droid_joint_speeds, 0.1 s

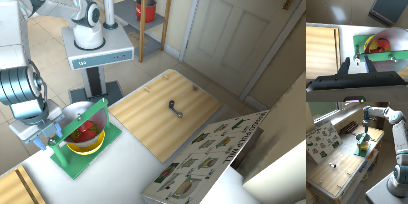R joints 42 55 49 60 141 -80 149, 672 -221 190, 0 0 -100, -52 86 0, 44. Torso joints 481. Base. Camera 1032 -100 724, -57 31 -76, 39 92 9

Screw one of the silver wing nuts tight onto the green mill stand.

[0.14, 0.09, 0.34, 0.06, -0.26, -0.08, -1.98, 0.60, 0.000, 0.000, 0.000, 0.00]
